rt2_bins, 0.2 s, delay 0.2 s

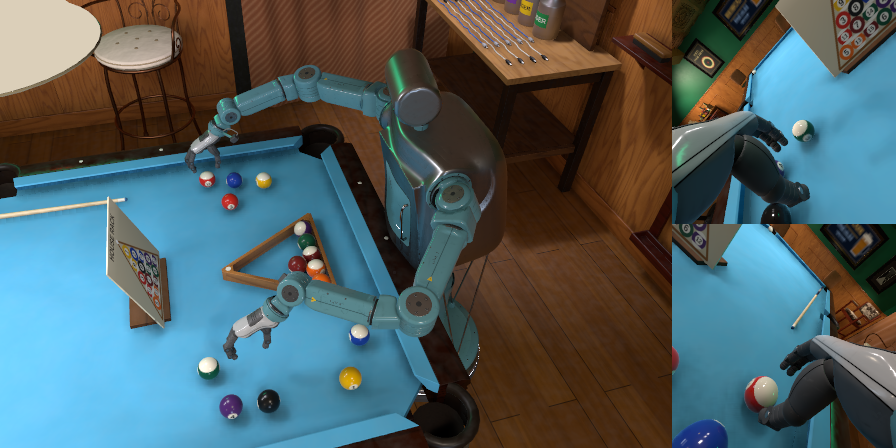R 671 -459 838, 0 0 -100, 100 0 0, 63, tips 15 8 125, 21 86 126, 4 86 126. L 651 334 864, 8 4 -100, -99 -6 -8, 64, tips 15 -7 124, 21 -86 125, 4 -86 125. Base. Camera 684 1186 2063, -20 -70 -68, -96 27 1

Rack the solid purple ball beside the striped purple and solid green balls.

0 128 128 128 128 128 128 87 128 128 128 128 128 128 128 128 128 142 154 124 126 124 134 85 128 128 128 128 128 128 128 128 128 128 128 128
